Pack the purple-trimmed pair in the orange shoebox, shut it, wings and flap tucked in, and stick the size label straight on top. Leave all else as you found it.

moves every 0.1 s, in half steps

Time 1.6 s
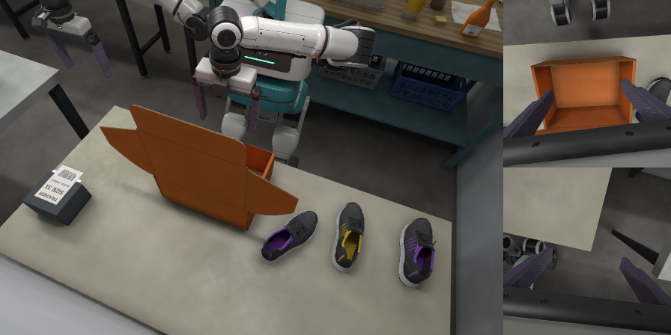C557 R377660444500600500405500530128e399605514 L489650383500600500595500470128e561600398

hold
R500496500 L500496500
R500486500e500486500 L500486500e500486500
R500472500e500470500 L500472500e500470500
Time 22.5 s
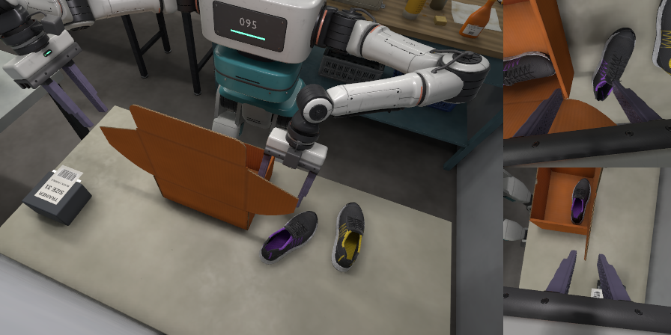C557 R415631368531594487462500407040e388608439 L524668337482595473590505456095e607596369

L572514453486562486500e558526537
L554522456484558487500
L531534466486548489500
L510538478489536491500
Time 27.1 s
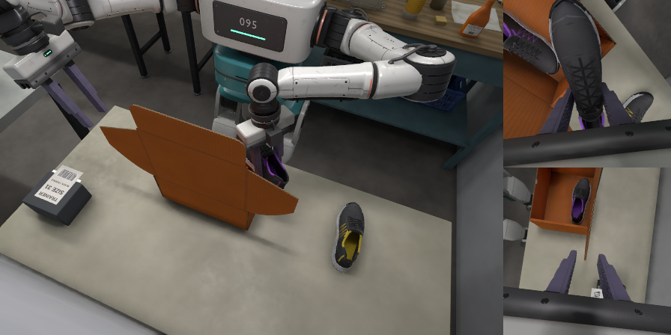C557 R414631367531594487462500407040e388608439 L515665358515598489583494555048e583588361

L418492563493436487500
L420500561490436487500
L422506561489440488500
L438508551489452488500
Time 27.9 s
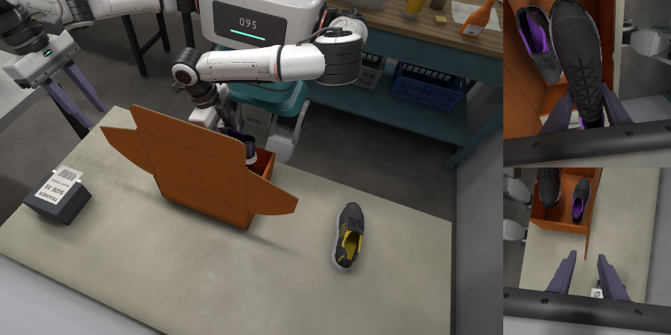C557 R415631367531594487462500407040e388608439 L493666375534594492537494593048e541584365

hold
L498502499
L500526497
L500552497
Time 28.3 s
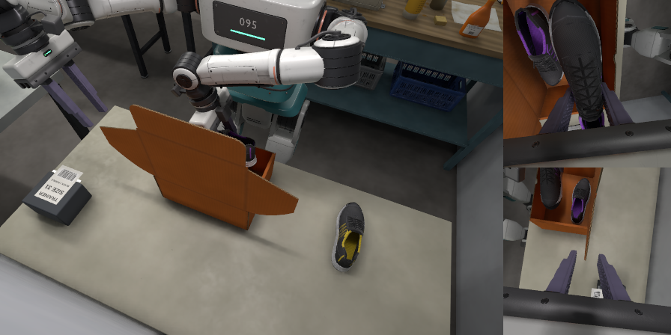C557 R414631368531594487462500407040e388608439 L493670375534594493537494593048e541586365

L500570497500502500500e487530494
L498580496e484536495
L498584496e481542495
L498582496
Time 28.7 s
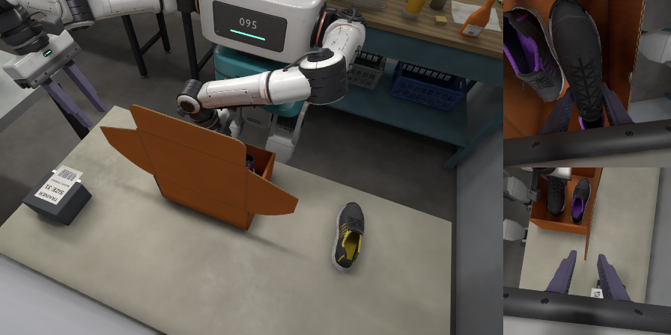C557 R414630367531594487462500407040e388608439 L493688374534594492538494592048e537594363

L498570496
L498556496
L498544499
L500536500500500500514
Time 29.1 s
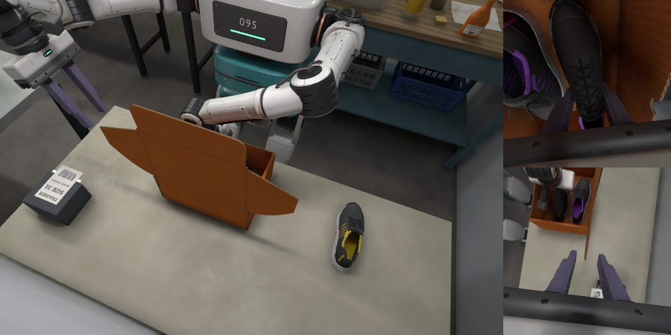C557 R414631367531594487462500407040e388608439 L492701373534594492538494592048e535602363

L498520499
hold
L500498500
hold
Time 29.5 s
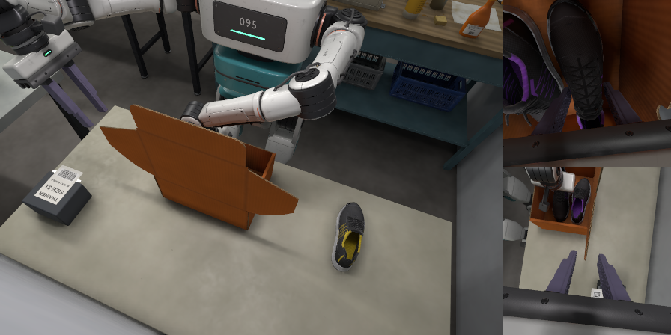C557 R414631368531594487462500407040e388608439 L492702373534594492538494592062e534604363

hold
L490472502
L479442506
L472422509
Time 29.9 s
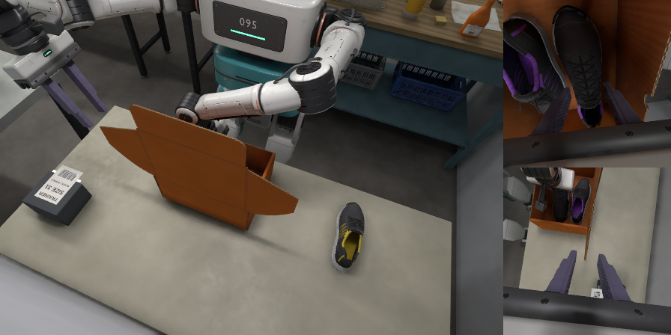C557 R414631368531594487462500407040e388608439 L489694374534594492538494592062e534600364

L472414506500500503500
L481412498502502507500
L499414489506504512478
L527416473507502516500
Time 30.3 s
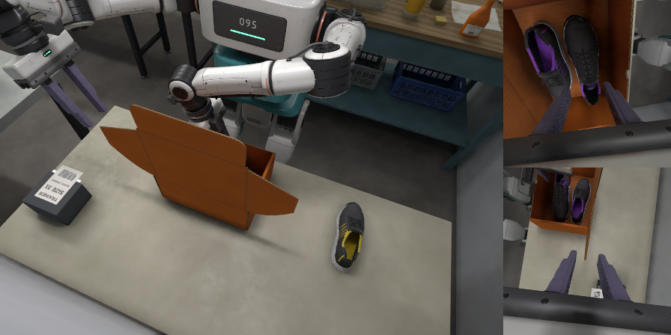C557 R414631368532594487462500407040e388608439 L487674372526596494540495592062e538590364

L551416459508502519500
L565418452508502519500
L568420447506502518500e622470499
L568420447505500517500
